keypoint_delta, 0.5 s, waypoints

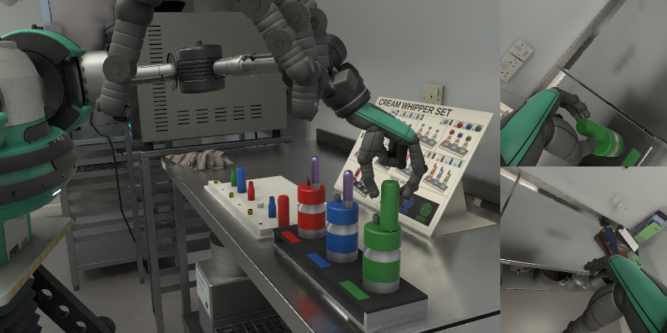R -28 28 287, -1 100 0, 99 1 -13, 96, tips 15 -12 123, 21 106 124, 4 106 125, -13 107 122, -28 104 102. L 205 220 696, 0 100 -1, -100 0 1, 31, tips 15 -24 124, 24 -70 125, 6 -70 126, -10 -41 63, -22 -39 57. Base. Camera 426, -1 25 97, 100 3 0

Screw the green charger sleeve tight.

R500500499 L500499497529501461474501542t499500500i500500500m500500500r500500502l501500503 B500500500
